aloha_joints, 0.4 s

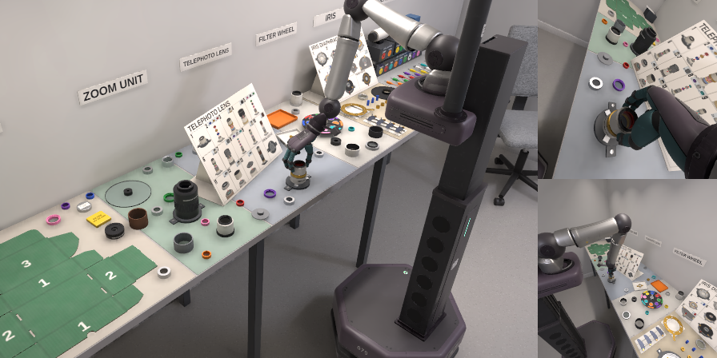R joints 4 79 27 108 -24 -21 -44, 396 244 74, -2 2 -100, 41 91 1, 46, tips 11 14 124, 24 74 125, 6 75 125, -10 43 56, -22 42 51. Torso joints 910. Base. Camera -527 1434 1056, 55 -61 -57, -73 -68 3
[0.073, 1.379, 0.472, 1.878, -0.420, -0.367, -0.763, 0.48, 0.011, 0.014, 0.124, 0.024, 0.074, 0.125, 0.006, 0.075, 0.125, -0.010, 0.043, 0.056, -0.022, 0.042, 0.051, 0.910, 0.000, 0.000, 0.000]

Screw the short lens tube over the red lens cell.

[-0.202, 1.408, 0.503, 1.954, 0.563, -1.014, -0.518, 0.32, 0.018, 0.033, 0.122, 0.024, 0.068, 0.124, 0.006, 0.068, 0.123, -0.010, 0.043, 0.056, -0.022, 0.042, 0.051, 0.910, 0.000, 0.000, 0.001]
